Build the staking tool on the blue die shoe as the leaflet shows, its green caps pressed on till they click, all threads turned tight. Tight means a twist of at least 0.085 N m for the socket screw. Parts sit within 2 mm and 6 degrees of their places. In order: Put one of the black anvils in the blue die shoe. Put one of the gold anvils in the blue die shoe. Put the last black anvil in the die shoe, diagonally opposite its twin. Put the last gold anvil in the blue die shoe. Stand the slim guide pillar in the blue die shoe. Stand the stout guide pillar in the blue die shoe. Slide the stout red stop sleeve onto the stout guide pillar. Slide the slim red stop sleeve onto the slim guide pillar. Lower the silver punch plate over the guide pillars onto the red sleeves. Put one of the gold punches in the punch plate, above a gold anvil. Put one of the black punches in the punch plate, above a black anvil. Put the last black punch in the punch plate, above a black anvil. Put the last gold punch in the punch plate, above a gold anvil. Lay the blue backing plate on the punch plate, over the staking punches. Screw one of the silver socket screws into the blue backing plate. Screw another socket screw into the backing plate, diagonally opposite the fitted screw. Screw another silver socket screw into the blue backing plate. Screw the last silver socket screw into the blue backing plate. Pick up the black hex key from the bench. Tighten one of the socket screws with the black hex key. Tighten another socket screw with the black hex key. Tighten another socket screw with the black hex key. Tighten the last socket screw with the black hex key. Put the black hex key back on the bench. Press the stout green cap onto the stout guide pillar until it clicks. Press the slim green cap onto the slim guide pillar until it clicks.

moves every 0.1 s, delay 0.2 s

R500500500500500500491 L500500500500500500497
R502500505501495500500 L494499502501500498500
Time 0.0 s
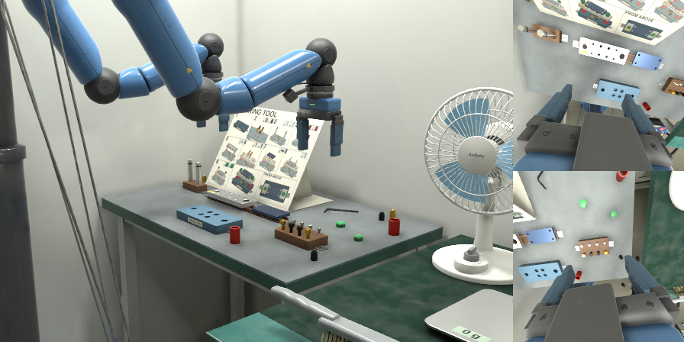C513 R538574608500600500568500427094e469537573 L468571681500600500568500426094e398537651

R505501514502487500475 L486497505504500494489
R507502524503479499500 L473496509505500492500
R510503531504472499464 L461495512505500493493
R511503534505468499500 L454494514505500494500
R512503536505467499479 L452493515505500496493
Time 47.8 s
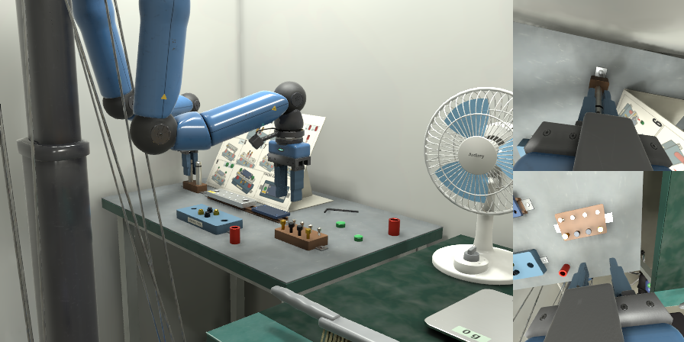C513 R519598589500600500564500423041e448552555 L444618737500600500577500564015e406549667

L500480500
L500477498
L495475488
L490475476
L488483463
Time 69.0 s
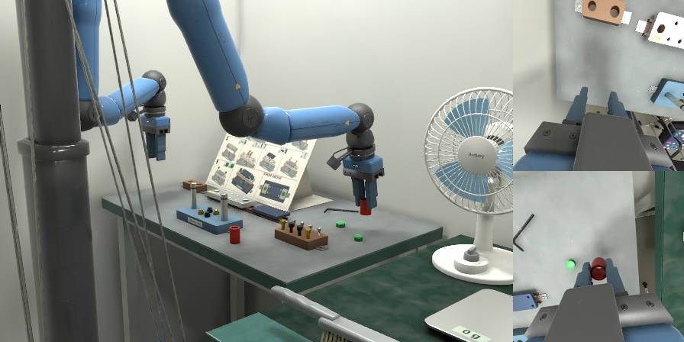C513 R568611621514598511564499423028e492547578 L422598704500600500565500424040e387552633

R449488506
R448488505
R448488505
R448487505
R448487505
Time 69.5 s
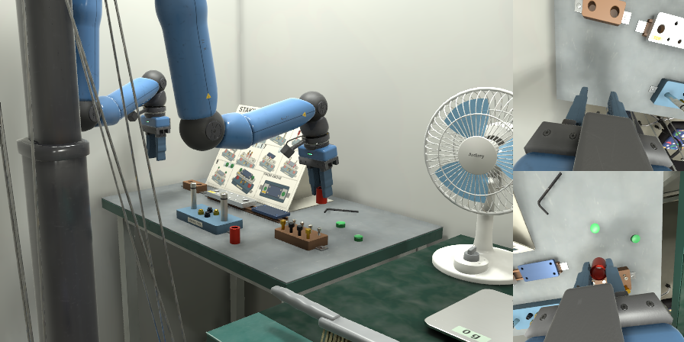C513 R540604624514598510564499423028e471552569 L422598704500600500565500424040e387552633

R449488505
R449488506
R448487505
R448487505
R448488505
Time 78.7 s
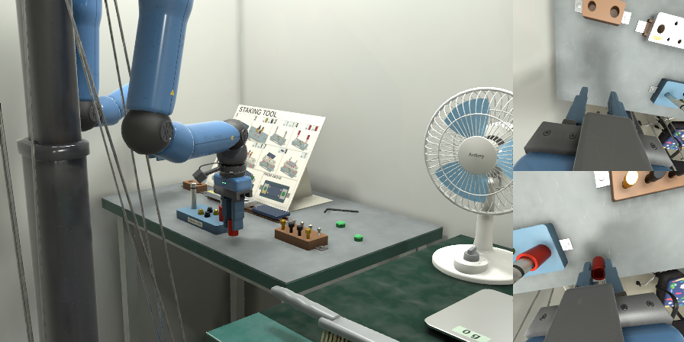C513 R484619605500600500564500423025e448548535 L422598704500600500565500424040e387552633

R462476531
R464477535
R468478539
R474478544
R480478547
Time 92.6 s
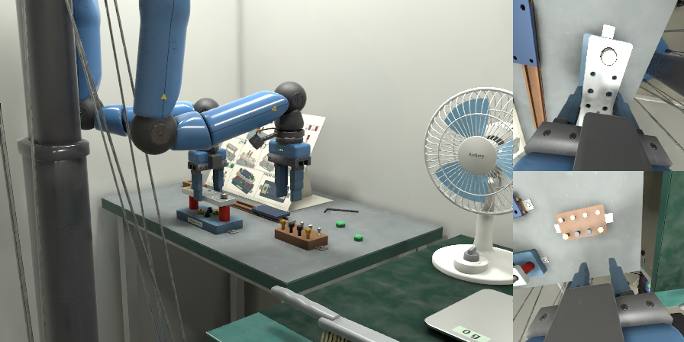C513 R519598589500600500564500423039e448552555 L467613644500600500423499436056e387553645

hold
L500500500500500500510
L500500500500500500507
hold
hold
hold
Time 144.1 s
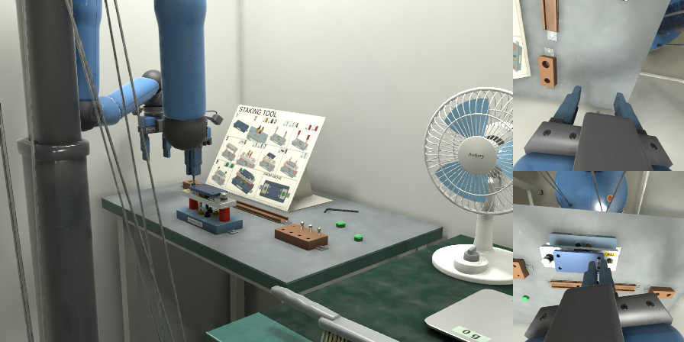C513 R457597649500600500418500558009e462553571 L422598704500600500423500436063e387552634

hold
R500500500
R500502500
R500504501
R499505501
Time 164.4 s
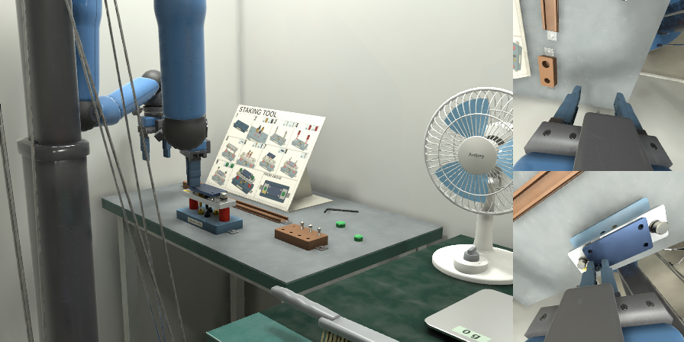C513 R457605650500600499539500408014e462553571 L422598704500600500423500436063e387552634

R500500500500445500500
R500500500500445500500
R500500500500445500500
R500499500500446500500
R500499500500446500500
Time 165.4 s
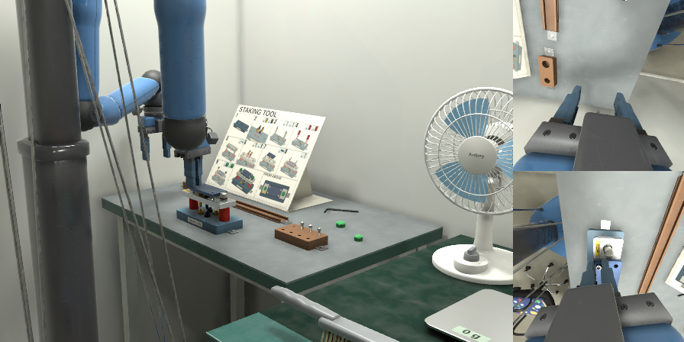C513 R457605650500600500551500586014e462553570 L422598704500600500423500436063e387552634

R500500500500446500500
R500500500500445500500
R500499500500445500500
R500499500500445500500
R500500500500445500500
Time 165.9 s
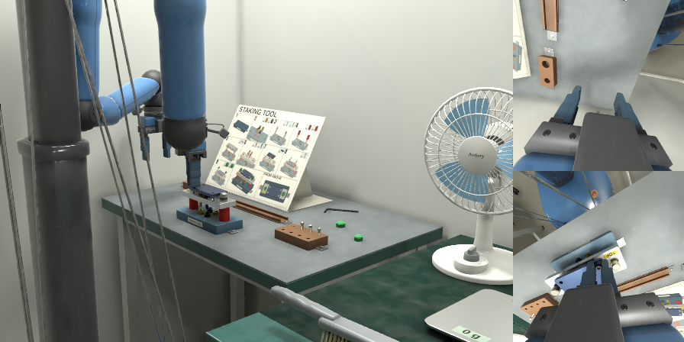C513 R457605650500600500451500587014e462553570 L422598704500600500423500436063e387552634

R500500500500449500500
R500500500500469500500
R500500500500489500500
hold
R500499500501500500486
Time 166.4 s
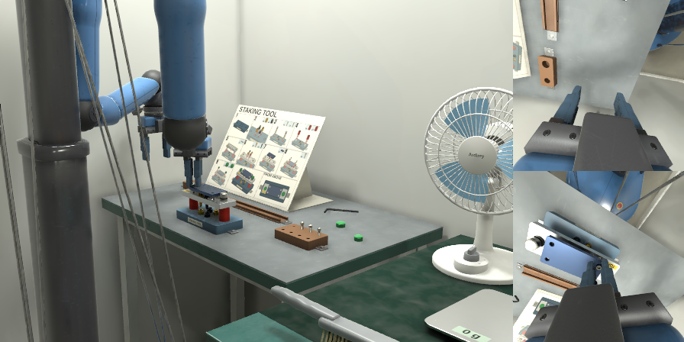C513 R457605650500600500401500517014e462553570 L422598704500600500423500436063e387552634

hold
hold
hold
hold
hold
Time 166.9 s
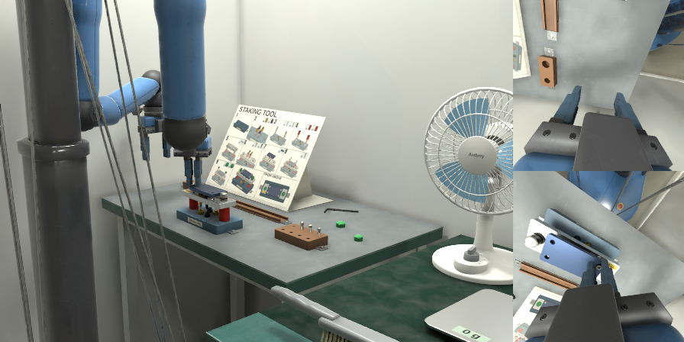C513 R457605650500600501401500515013e462553570 L422598704500600500423500436063e387552634

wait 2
R500500500500524500500
R500500500500547501500
R500500500500554501500
R500500500500554500500
R500500500500554500500
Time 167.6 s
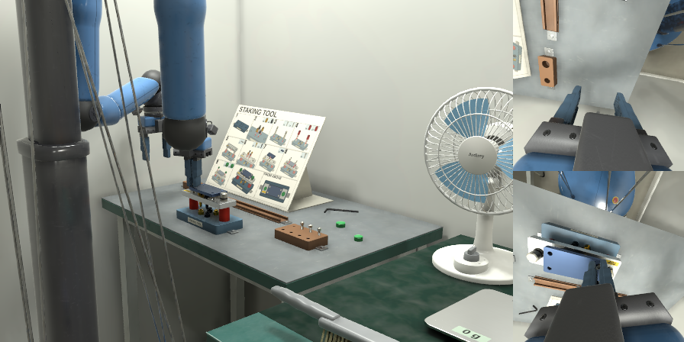C513 R457605650500600501412500548009e462553570 L422598704500600500423500436063e387552634

R500500500500555500500
R499500500500555500500
R499500500500555500500
R500500500500555500500
R500500500500555501500
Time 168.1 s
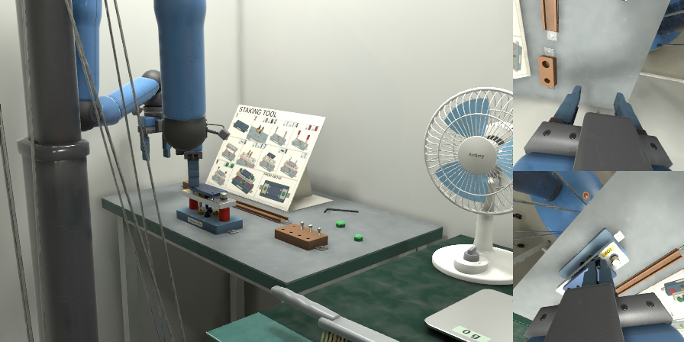C513 R457605650501600501497499600009e462553570 L422598704500600500423500436063e387552634

R500500500500555500500
R500500500500554500500
R500500500500554500500
R500500500500555500500
R500500500500555500500
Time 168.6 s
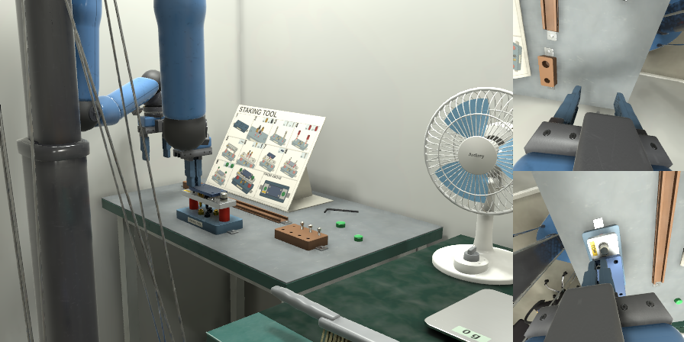C513 R457605649501600500585500553009e462553570 L422598704500600500423500436063e387552634

R500500500500555500500
R500500500500555500500
R500500500500555500500
R500500500500555500500
R500500500500554500500
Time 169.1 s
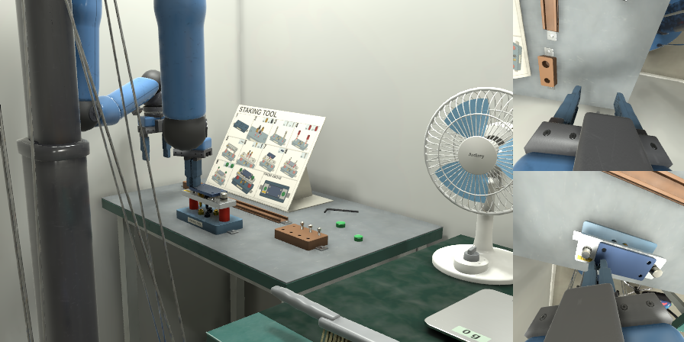C513 R457605649500600499588500452009e462553570 L422598704500600500423500436063e387552634

R500500500500554500500
R500500500500555500500
R500500500500555500500
R500500500500555500500
R500500500500555499500
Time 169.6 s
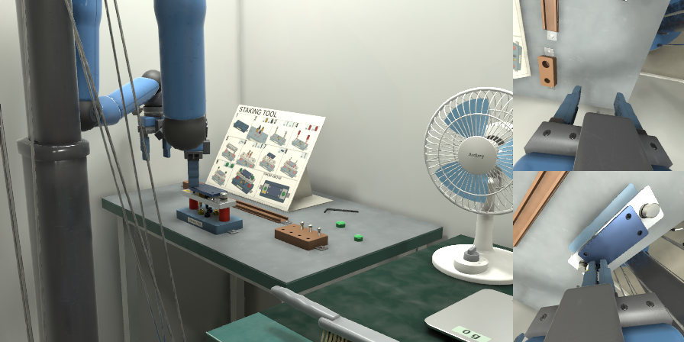C513 R457605650499600499514499401009e462553570 L422598704500600500423500436063e387552634

R500500500500554499500
R500500500500554500500
R500500500500551500510
R500500500500532500506
R500500500500511500500
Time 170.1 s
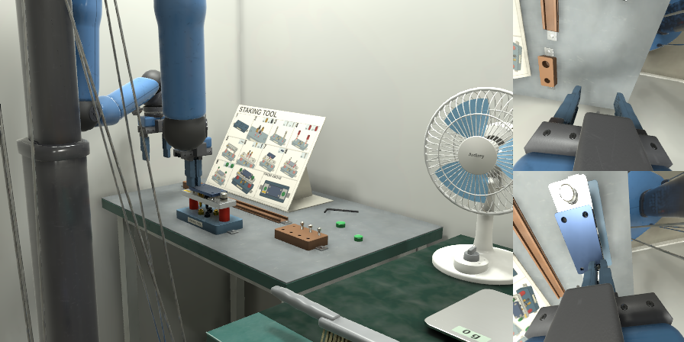C513 R457605650500600500421500438009e462553570 L422598704500600500423500436063e387552634

hold
hold
hold
hold
hold
R500488500
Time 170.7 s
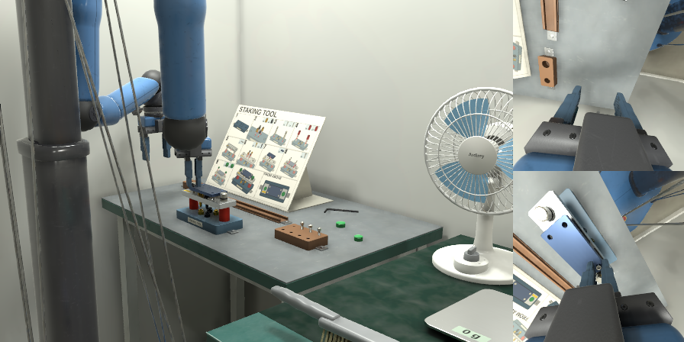C513 R457605650500600500404500473015e462553570 L422598704500600500423500436063e387552634

R502478499500497500500
R512479493500483500500
R523487487500467500504
R530496484500458500500
R533503483500454500507
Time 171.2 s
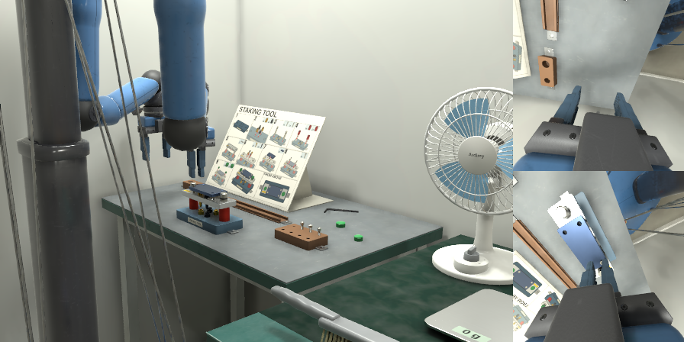C513 R459598648500600500407500462015e462553570 L422598704500600500423500436063e387552634

R533505483500453500500
R533505483500453499500
R533505483500452499500
R533506483500452499500
R532506483500453499500
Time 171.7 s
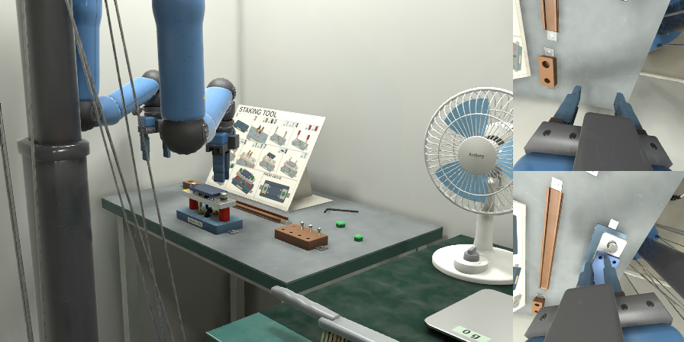C513 R478599638499600500476500403022e462553562 L422598704500600500423500436063e387552634

R532505483500453500500
R532505484500454500500
R532505484500455499500
R532505483500454499500
R532505483499454499500
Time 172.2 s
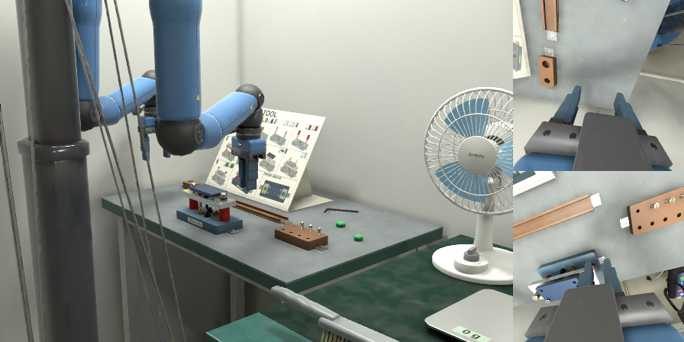C513 R494602630499600500554501416022e460553558 L422598704500600500423500436063e387552634

R533505484500454499500
R533505484500453499500
R533505483500452499500
R533506483500452499500
R533509484500453499500
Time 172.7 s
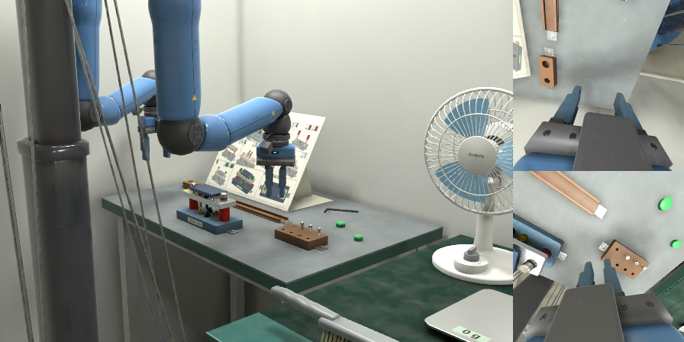C513 R512605621499600500599501487022e461553560 L422598704500600500423500436063e387552634

R532513484499455499500
R522519489499468499500
R509523496
R501518500
R500507500
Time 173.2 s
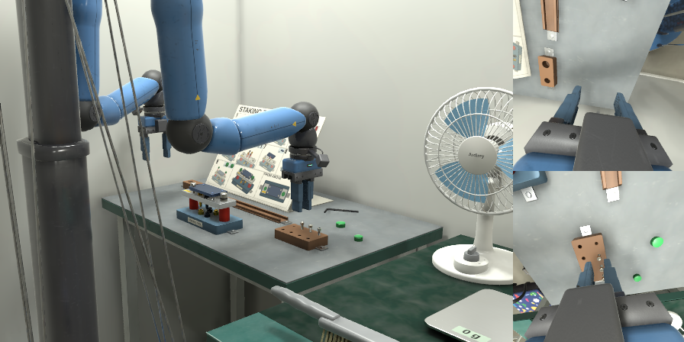C513 R529613612500600500577500564022e465553564 L422598704500600500423500436063e387552634

R500500500500500500500
hold
R500500500
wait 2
R500503500
R500507500
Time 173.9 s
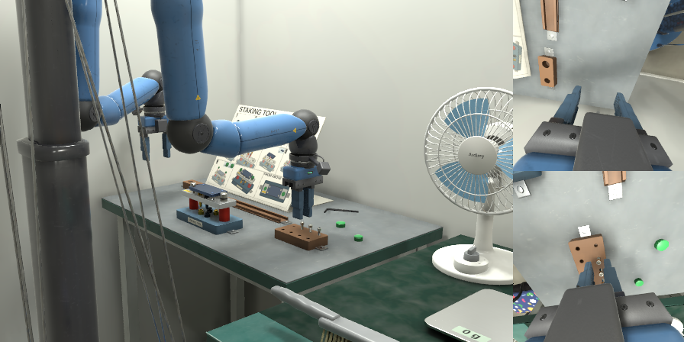C513 R529616612500600500577500564022e465553564 L422598704500600500423500436063e387552634

R500509500
R500510500501500499500
R500507500
R499503499500500500500
hold
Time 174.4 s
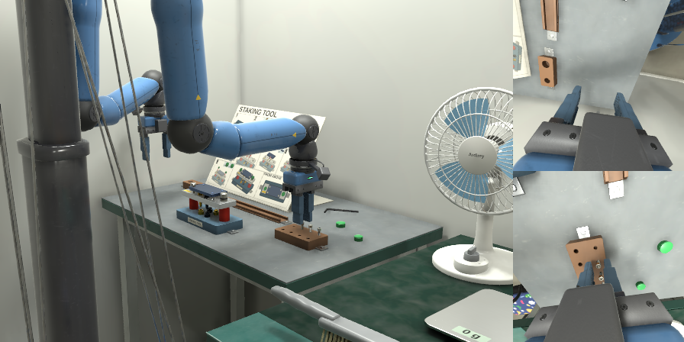C513 R529620612500600500577500564022e465553564 L422598704500600500423500436063e387552634

R500499500500500500479
hold
hold
hold
hold
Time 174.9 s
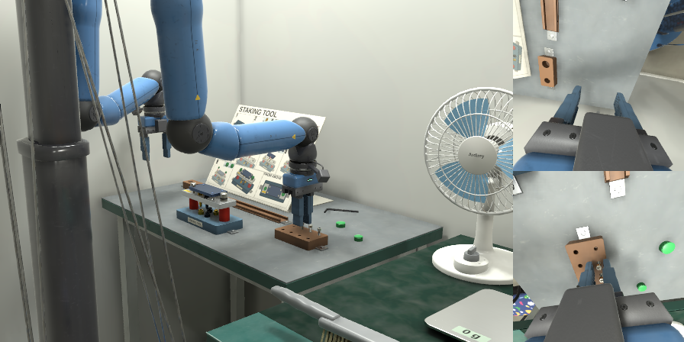C513 R529621612500600500577500564012e465553564 L422598704500600500423500436063e387552634

hold
R500500500
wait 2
R500493500
R500485500
R498476501
R495471502500497500500
R485475507500485500500
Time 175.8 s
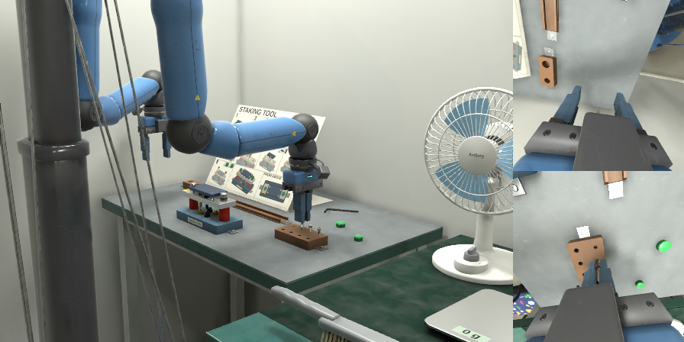C513 R529619612501600500577499564009e465553564 L422598704500600500423500436063e387552634

R474481513500472501500
R467484516500465501500
R465486517500464500500
R465487518500464500500
R465487518500464501500
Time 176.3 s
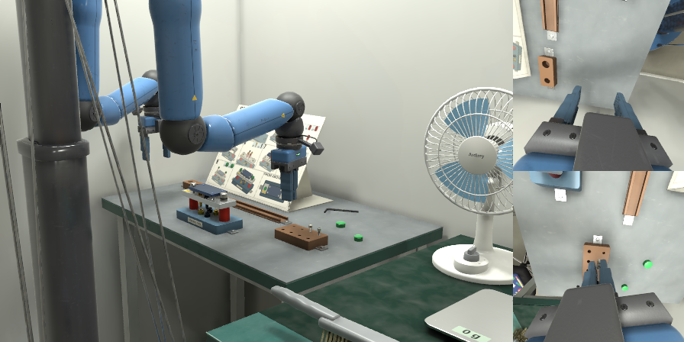C513 R518605617500600500549500587009e461553561 L422598704500600500423500436063e387552634

R465486518500464501500
R465486517500464501500
R465486517500464501500
R465486518500464501500
R464486518500464501500
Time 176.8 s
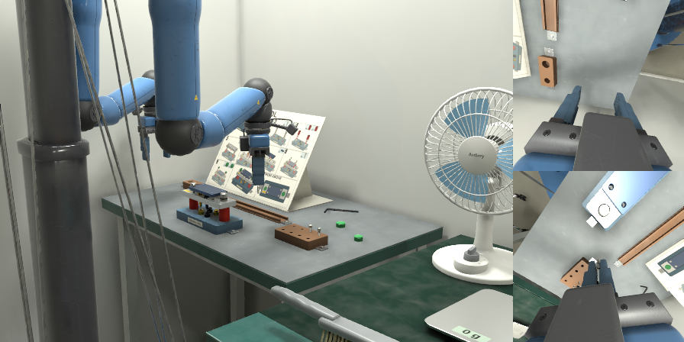C513 R499597627501600500482500598009e460553558 L422598704500600500423500436063e387552634

R465488518500465501500
R470495516500470501500
R476504512500476501500
R486514507501486501500
R496518503501495500500
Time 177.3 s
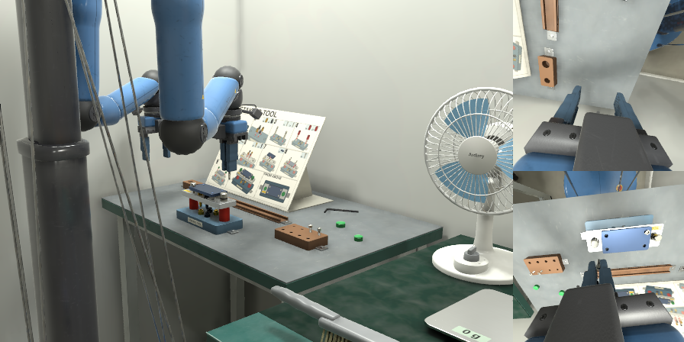C513 R481591636500600500426500567009e462553561 L422598704500600500423500436063e387552634

R500513500
hold
hold
hold
R500501500
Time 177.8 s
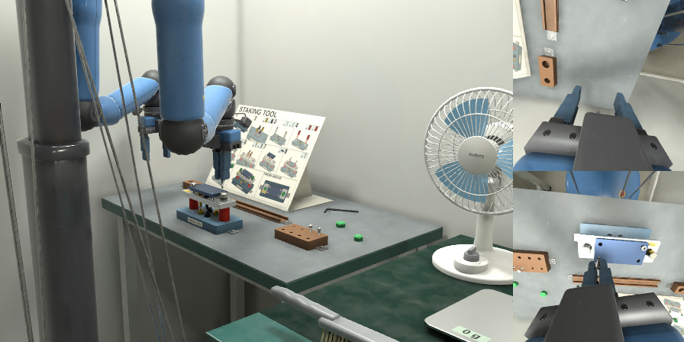C513 R477598638500600500418500557009e462553560 L422598704500600500423500436063e387552634

R499503500
R499505500
R500506500
R500505500
R500505500
R500505500
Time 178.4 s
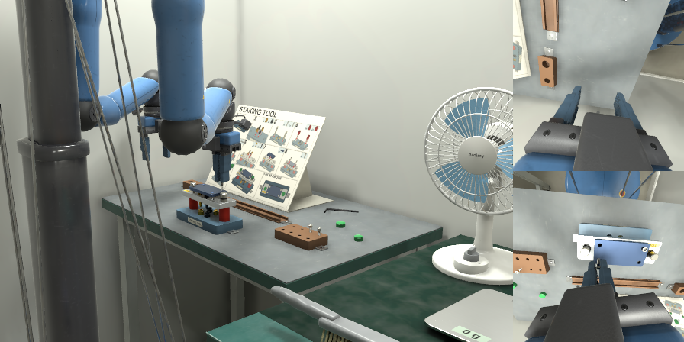C513 R477599638500600500418500557009e462553560 L422598704500600500423500436063e387552634

R500505500
R500505500
R500506499
R500506499
R500505500
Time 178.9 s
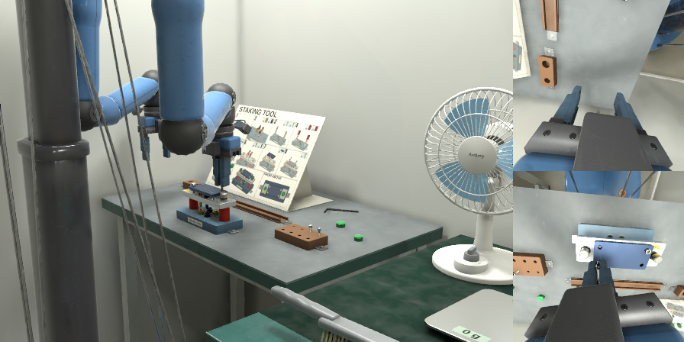C513 R477602638500600500418500557009e462553560 L422598704500600500423500436063e387552634

R500503500
R500501500
hold
hold
R500501500500522500500
R500500500500545501500
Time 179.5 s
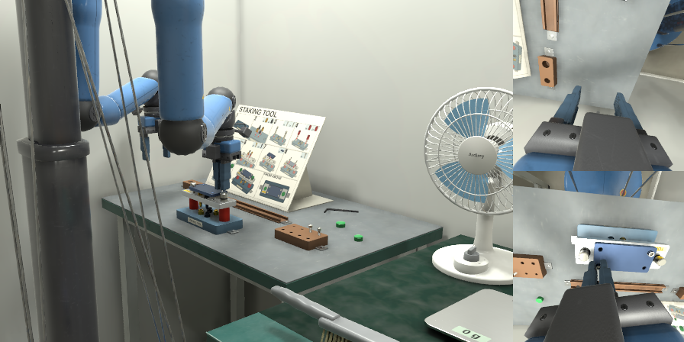C513 R477605638500600500418500557009e462553560 L422598704500600500423500436063e387552634

R500500500500553501500
R500500500500553500500
R500500500500552500500
R500500500500553500500
R500500500500553500500
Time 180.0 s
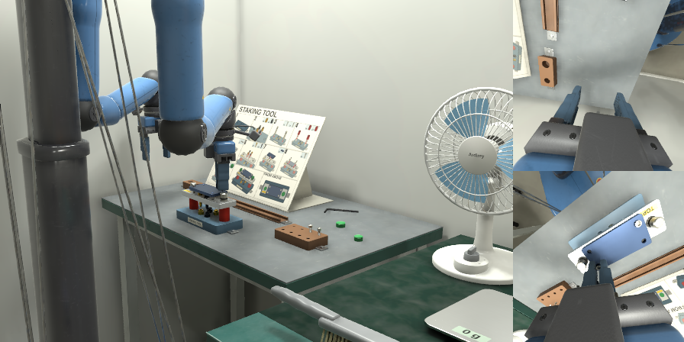C513 R477605638500600500478500598009e462553559 L422598704500600500423500436063e387552634

R500500500500553500500
R500500500500553500500
R500500500500552500500
R500500500500552500500
R500500500500553500500
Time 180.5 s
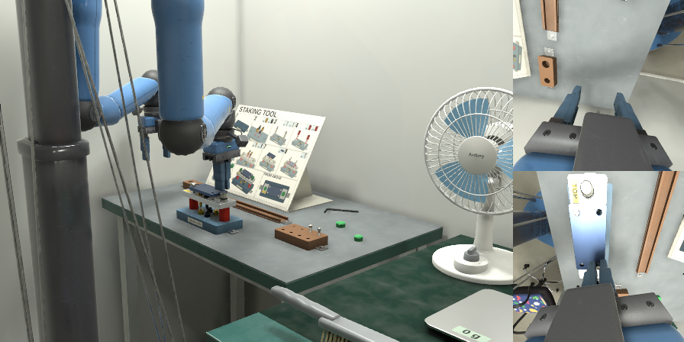C513 R477605638500600500571500570009e462553559 L422598704500600500423500436063e387552634

R500500500500553500500
R500500500500553500500
R500500500500553500500
R500500500500553500500
R500500500500553500500
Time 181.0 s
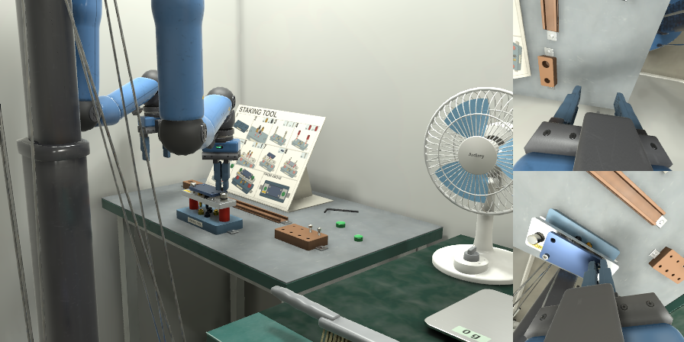C513 R477605638500600500597500478009e462553559 L422598704500600500423500436063e387552634

R500500500500553500500
R500500500500553500500
R500500500500553500500
R500500500500553500500
R500500500500552500500
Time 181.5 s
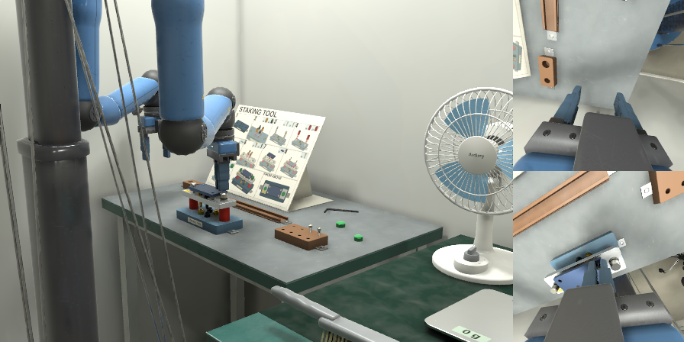C513 R477605638500600500533499406009e462553560 L422598704500600500423500436063e387552634

R500500500500552500500
R500500500500553500500
R500500500500553500500
R500500500500553500500
R500500500500553500500
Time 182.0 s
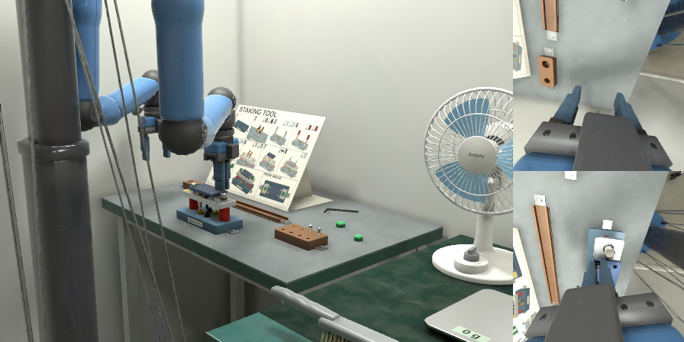C513 R477605638500600499438499422009e462553560 L422598704500600500423500436063e387552634

R500500500500550500510
R500500500500531500505
hold
R500500500500501500500
hold
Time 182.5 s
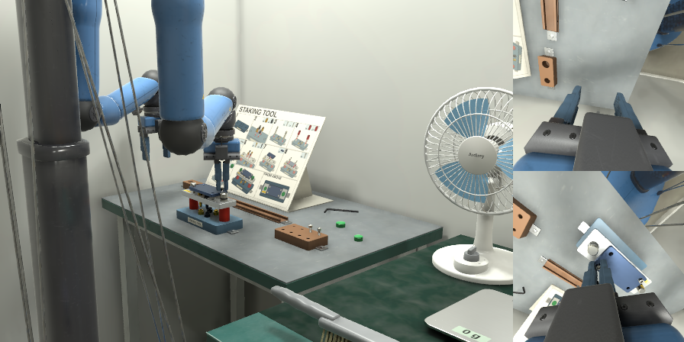C513 R477605638499600500400499495009e462553560 L422598704500600500423500436063e387552634

hold
hold
hold
R500500500500496500500
R500500500500477500500
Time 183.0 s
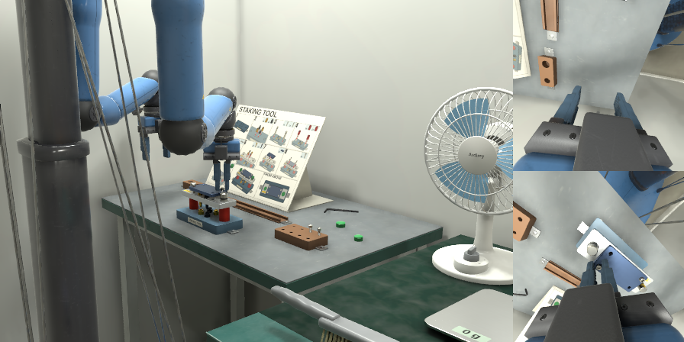C513 R477605638499600500400499498014e462553560 L422598704500600500423500436063e387552634

R500500500500457500500
R500500500500447500500
R500500499500445500500
R500499499500445500500
R500499500500445500500
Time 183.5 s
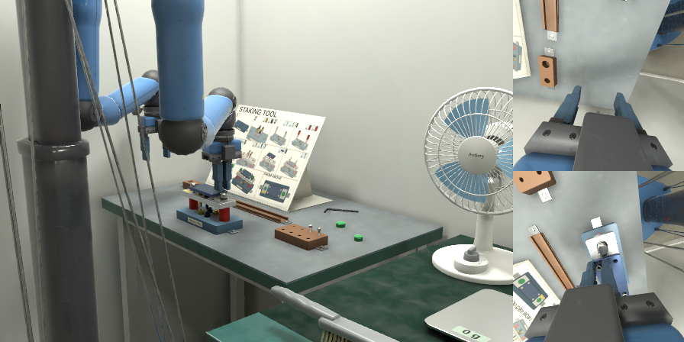C513 R477605638500600499422499438014e462553560 L422598704500600500423500436063e387552634

R500500500500445500500
R500500500500446500500
R499500500500446500500
R500500500500445500500
R500500500500445500500
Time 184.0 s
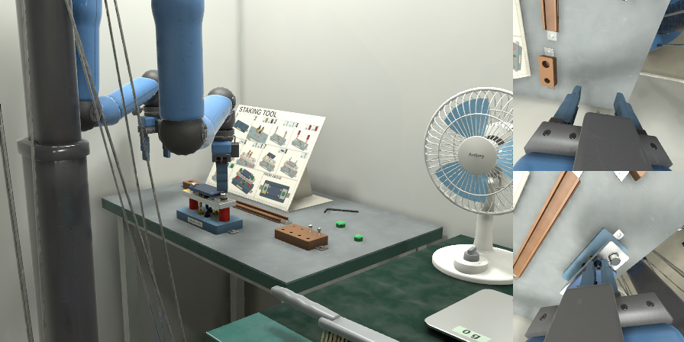C513 R477605638500600500514500401014e462553560 L422598704500600500423500436063e387552634

R500499500500445500500
R500499500500445500500
R500500500500445500500
R500500500500445500500
R500500500500446500500
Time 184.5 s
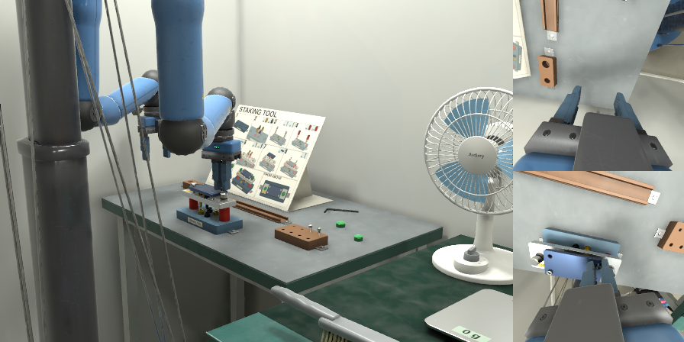C513 R477605638500600500593500464014e462553559 L422598704500600500423500436063e387552634

R500500500500446500500
R500500500500445500500
R500499500500445500500
R500499500500445499500
R500500500500445499500
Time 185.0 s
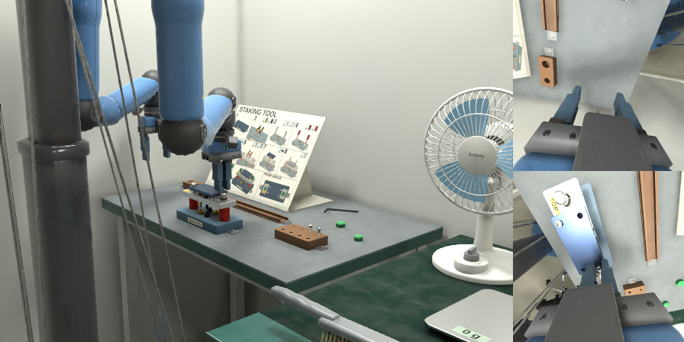C513 R477605638500600500578500562014e462553559 L422598704500600500423500436063e387552634

R500500500500445500500
R500500500500446500500
R500500500500446500500
R500500500500445500500
R500499500500445500500
